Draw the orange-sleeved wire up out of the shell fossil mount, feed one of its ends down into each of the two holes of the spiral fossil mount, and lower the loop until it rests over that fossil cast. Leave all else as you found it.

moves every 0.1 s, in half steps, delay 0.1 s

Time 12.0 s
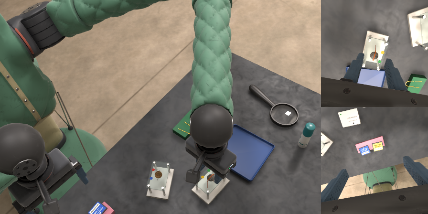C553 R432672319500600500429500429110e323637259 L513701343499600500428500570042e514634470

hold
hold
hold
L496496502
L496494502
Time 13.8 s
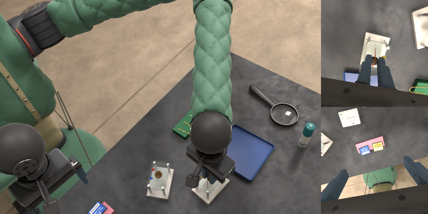C553 R432672319500600500429500429110e323637259 L513707344500600500429500571013e514637470

L498498500500500500487
hold
L498498500
hold
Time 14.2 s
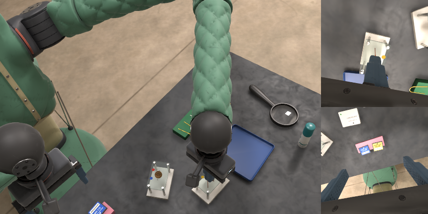C553 R431672319500600500429500429110e323637259 L513707344500600500429500571000e514637470

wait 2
L498494500
L498484500
L496468500e497490488
L496454502e495484489
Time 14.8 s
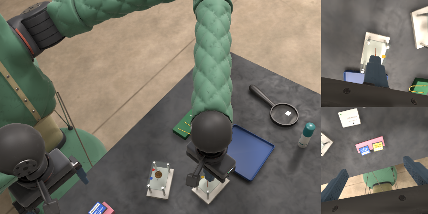C553 R432672319500600500429500429110e323637259 L513706344499600500429500571000e514637470

L496448502e495486487
L498450500e495488487
L498460500
L498474500
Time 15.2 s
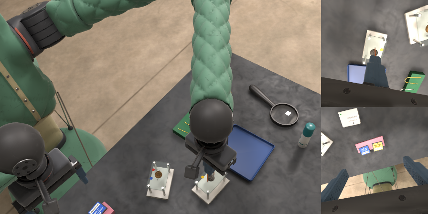C553 R431672319500600500429500429110e323637259 L513696344500600499429500571000e513632471

hold
hold
L496496500
hold
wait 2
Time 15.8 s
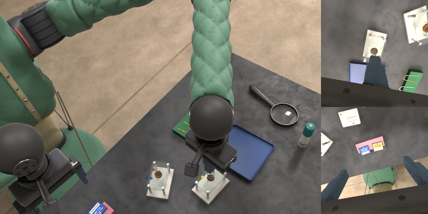C553 R432672319500600500429500429110e323637259 L512694343500600500429500571000e513631471

L494496501500498500500
L488494503500496500500
L473490503500490498500
L459488503500482498500
L443488504500474500500
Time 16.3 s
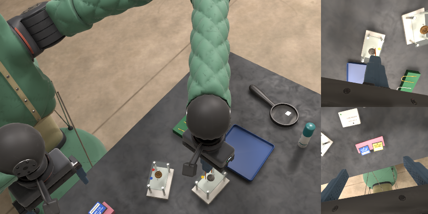C553 R432672319500600500429500429110e323637259 L510693344500600500427500568000e512631471

L431490506500468502500e493482487
L421490507500464500500
L417490507500462500500
L420496509502462500500
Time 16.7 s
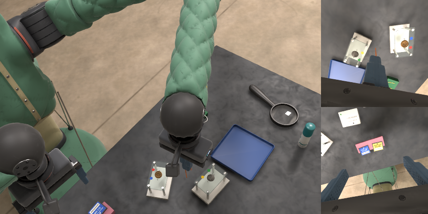C553 R432672319500600500429500429110e323637259 L497692345500600499414501550000e511626471

L429496508500466500500
L441502505500474502500e494488481
L453506505500480502500e496492481
L472510503500488500500
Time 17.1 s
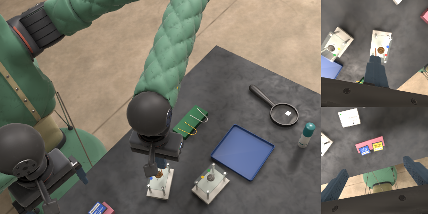C553 R432672319500600500429500429110e323637259 L482692346500600499404500528000e509622470

L486508500500494500500
hold
hold
hold
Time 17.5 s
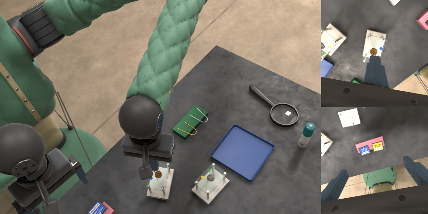C553 R431672319500600500429500429110e323637259 L478694347500600500402500522000e509622468

L498500502
L500504502
L500506502
L498506502
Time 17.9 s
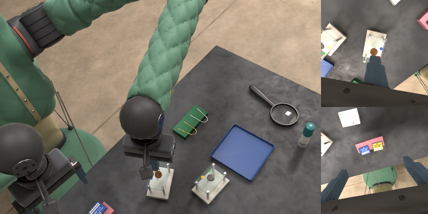C553 R431672319500600500429500429110e323637259 L479695347500600500402500522000e509622469

hold
hold
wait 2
L498500500
L498502500
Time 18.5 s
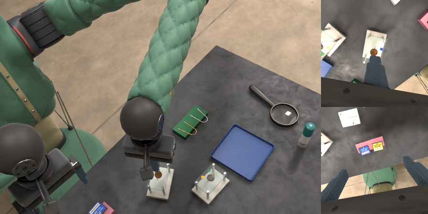C553 R431672319500600500429500429110e323637259 L479696347500600500402500522000e509623469

L498504502
hold
hold
hold
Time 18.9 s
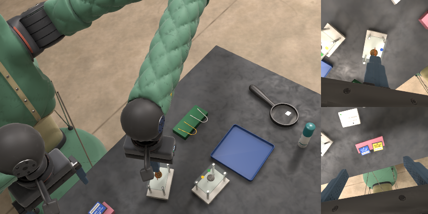C553 R432672319500600500429500429110e323637259 L479697347500600500402500522000e510623469

L498502500
L498508500
L498520502
L498528502
L498532502e506516485
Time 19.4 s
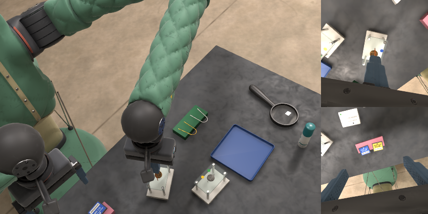C553 R431672319500600500429500429110e323637259 L479699347500600500402500522000e510624468

L498530502e504514482
L498524502
L498516500
hold
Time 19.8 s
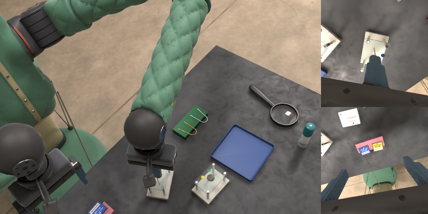C553 R431672319500600500429500429110e323637259 L479706347500600500402500522000e511627467

hold
hold
hold
L498498502500500500522
hold
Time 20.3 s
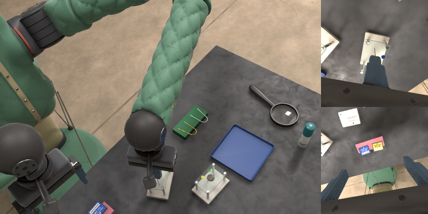C553 R431672319500600500429500429110e323637259 L479707347500600500402500522000e511627467

hold
hold
hold
L498496500
L498492500500500500533
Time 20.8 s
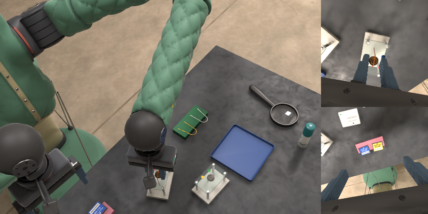C553 R431672319500600500429500429110e323637259 L479707347500600500402500522022e511627467

L498484500
L498468502
L498450502
L498440502e492480497
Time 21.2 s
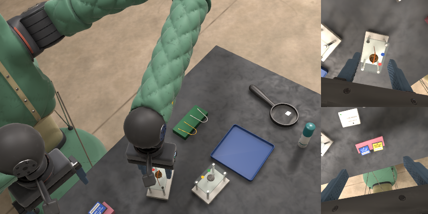C553 R432672319500600500429500429110e323637259 L479703347500600500402500522055e511626468

L498436500e491476495
L498444500e493482493
L498460500
L498478500
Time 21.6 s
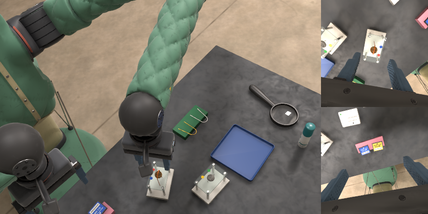C553 R431672319500600500429500429110e323637259 L479691347500600500402500522055e509621469

L498490502
hold
hold
hold
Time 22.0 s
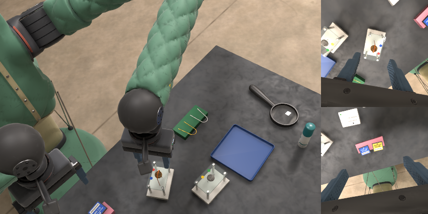C553 R432672319500600500429500429110e323637259 L479689347500600500402500522055e509620469

L498498500
hold
hold
hold
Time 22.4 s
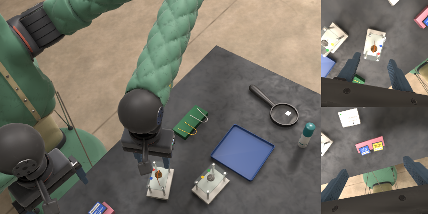C553 R431672319500600500429500429110e323637259 L479690347500600500402500522055e509620469

hold
hold
hold
hold
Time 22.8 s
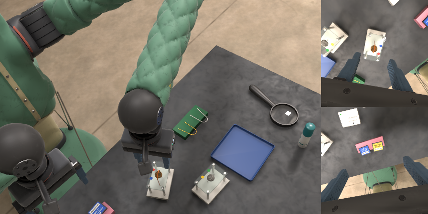C553 R431672319500600500429500429110e323637259 L479690347500600500402500522055e509620469

done
